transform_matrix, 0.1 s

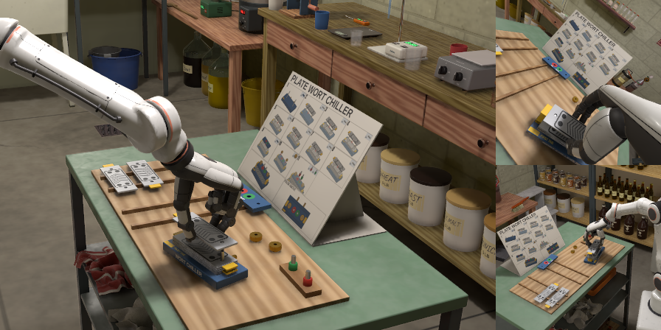R 525 -363 99, 0 1 -100, 99 -12 -1, 45, tips 22 33 176, 34 99 178, 9 99 178, -15 61 80, -31 60 73. Base. Camera -363 -1322 806, 66 63 -40, 70 -72 3
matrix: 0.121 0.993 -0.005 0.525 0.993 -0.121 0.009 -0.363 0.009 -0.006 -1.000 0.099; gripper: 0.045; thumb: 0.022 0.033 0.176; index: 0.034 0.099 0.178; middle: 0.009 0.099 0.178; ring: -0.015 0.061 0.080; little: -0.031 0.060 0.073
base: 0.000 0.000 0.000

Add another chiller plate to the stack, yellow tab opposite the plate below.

matrix: 0.121 0.993 -0.005 0.525 0.993 -0.121 0.009 -0.363 0.009 -0.006 -1.000 0.096; gripper: 0.030; thumb: 0.024 0.066 0.167; index: 0.032 0.083 0.174; middle: 0.009 0.084 0.173; ring: -0.015 0.061 0.079; little: -0.030 0.059 0.073
